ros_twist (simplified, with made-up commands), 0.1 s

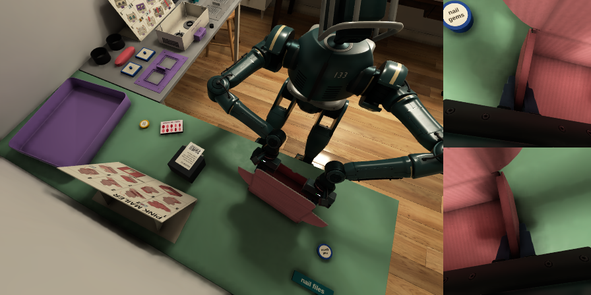R 495 -38 806, 44 -3 -90, -8 -100 -1, 9. L 517 191 809, 47 -2 -88, -8 -100 -2, 10. Base. Camera 849 40 1720, -38 -28 -88, -53 85 -4

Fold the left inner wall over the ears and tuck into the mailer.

right_twist: {linear: {x: 0.055, y: -0.056, z: 0.000}, angular: {x: 0.00, y: -0.01, z: 0.17}}
right_gripper: {position: 0.008}
left_twist: {linear: {x: 0.027, y: -0.050, z: 0.001}, angular: {x: 0.03, y: 0.09, z: 0.19}}
left_gripper: {position: 0.008}
cmd_vel: {linear: {x: 0.000, y: 0.000}, angular: {z: 0.00}}
